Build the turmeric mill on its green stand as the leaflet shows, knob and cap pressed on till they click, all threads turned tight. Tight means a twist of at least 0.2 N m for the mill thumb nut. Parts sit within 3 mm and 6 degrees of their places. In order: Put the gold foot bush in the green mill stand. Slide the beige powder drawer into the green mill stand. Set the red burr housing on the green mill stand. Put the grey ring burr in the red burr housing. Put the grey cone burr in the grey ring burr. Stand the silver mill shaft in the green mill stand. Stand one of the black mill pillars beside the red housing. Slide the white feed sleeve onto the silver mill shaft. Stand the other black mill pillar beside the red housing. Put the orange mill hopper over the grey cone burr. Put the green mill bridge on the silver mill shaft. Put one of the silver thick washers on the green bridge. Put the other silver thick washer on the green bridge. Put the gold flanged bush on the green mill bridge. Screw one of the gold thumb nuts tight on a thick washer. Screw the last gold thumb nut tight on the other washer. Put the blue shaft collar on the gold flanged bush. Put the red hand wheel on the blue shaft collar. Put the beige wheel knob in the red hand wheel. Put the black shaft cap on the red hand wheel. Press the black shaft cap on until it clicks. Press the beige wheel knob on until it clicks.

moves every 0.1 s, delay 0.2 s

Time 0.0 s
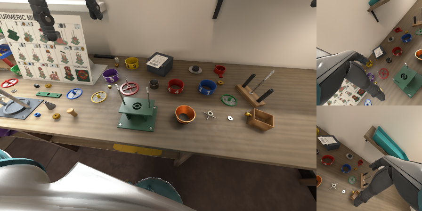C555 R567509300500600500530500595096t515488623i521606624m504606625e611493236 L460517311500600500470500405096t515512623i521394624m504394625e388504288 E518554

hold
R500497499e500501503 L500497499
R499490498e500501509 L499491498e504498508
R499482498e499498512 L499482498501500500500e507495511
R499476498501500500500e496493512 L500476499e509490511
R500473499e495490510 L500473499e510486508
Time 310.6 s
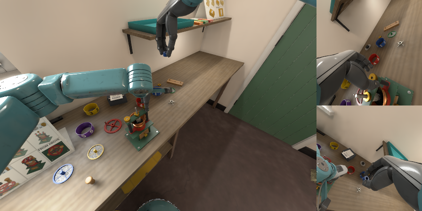C546 R506530342500600500450500586010t515535624i524560625m506559625e581504291 L483587339500600500526500403042t515485625i524428625m506428626e417543299 E500545

Rt499507498m500497499 L493500505t500495500
L495500508t501494499
L497500509t502494499e498496500
L499500509t503494499
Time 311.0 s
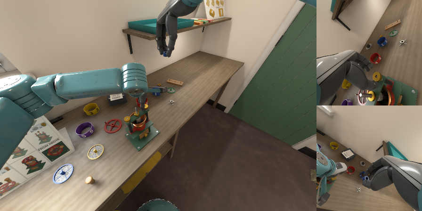C546 R506530342500600500450500586010t515535624i524560625m506559625e581504291 L480587339500600500525500403041t512484625i524428625m506428626e414543298 E500545

L502500510t504494500
L506500509t505494500
L508500507t506495500
L510500504t507497500
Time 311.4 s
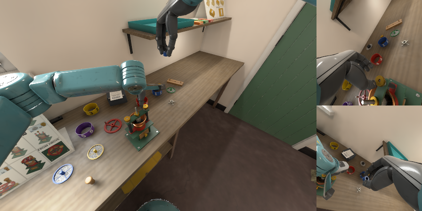C546 R506529342500600500450500586010t514535624i524560625m506559625e581504290 L479587343500600500526500403036t511479624i524428625m506428626e415542298 E500545

L512500501t507500500
L512500498t507503501
L511501496t506506501
Rt501507498 L509501493t504508502
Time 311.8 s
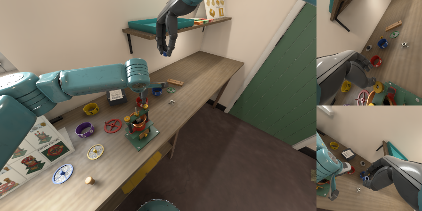C546 R506529342500600500450500586010t514535624i524560625m506559625e581504290 L481587345500600500525500403028t514471623i524428625m506428626e418542299 E500545

L507501491t502510502
L504501489t500510502
L501501489t497510501
L498501490t495509501
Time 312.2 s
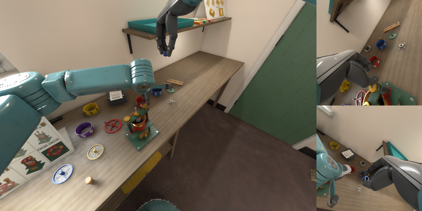C546 R506529342500600500450500586010t514535624i524560625m506559625e580504290 L485586343500600500526500403031t521474624i524428625m506428626e420542300 E500545

L495501491t494507500
L492501493t493505500
L491500495t492502499
L491500498t495498499
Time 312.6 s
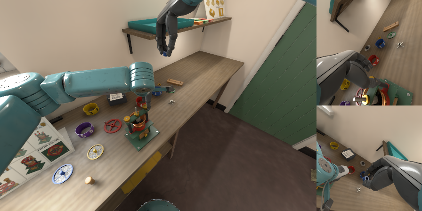C546 R506529342500600500450500586010t515535624i524560625m506559625e580504290 L484587339500600500526500403041t519484625i524428625m506428626e418543299 E500545

L491500501t496496499
L492500504t500495500
Rt502508498i498495499 L494500506t501495500
L495500508t502494500
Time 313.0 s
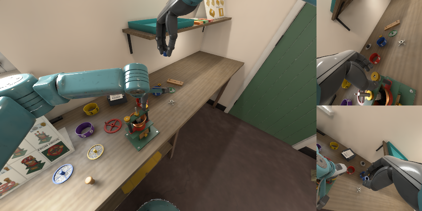C546 R506529342500600500450500586010t515535624i524560625m506559625e581504290 L480587339500600500526500403041t512484624i524428625m506428626e415543298 E500545

L497500509t503493500
L500500510t504493500e503496501
L504500510t505493500
L507499508t506494500
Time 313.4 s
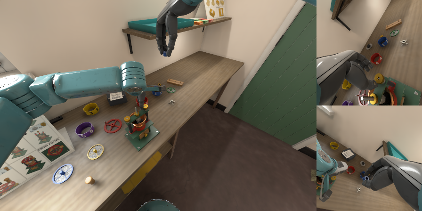C546 R506529342500600500450500586010t516535624i523561625m506559625e581504291 L478587342500600500525500403039t512482624i524428625m506428626e414542298 E500545

L509500506
L511500503t507499500
L512501501t507502500
L511501498t506504500
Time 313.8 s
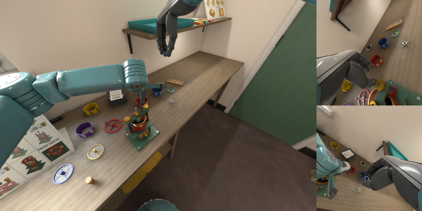C546 R506530342500600500450500586010t516535624i523561625m506559625e581504290 L480587345500600500525500403031t512474624i524428625m506428626e416542299 E500545

L510501495t504507501
L508501492t502508501
L506501490t500509501
L503501489t498510501
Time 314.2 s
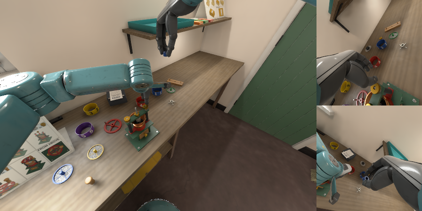C546 R506530342500600500450500586010t516535624i523561625m506559625e581504290 L484587345500600500526500403029t519472623i524428625m506428626e419542300 E500545

Rt500507498 L501501489t496510501
L497501489t494510501
L494501491t493507501
L492501494t493504500
